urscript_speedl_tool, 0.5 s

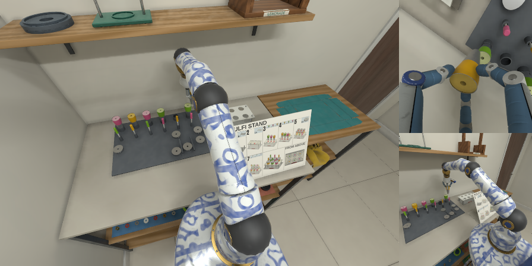R -45 543 755, 10 92 38, -95 20 -25, 39, tips 0 -28 146, 23 13 146, -24 14 146. Base. Head -14 50. Camera 764, 0 77 64, 100 0 0

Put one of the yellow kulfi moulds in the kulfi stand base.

speedl(in_tool([0.061, -0.221, 0.057, -0.02, -0.01, -0.03]), a=5)
rq_move(211)
set_thumb([0.000, 0.000, 0.000])
set_index([0.000, 0.000, 0.000])
set_middle([0.000, 0.000, 0.000])
set_base([0.000, 0.000, 0.000])
set_head([0.00, 0.00])
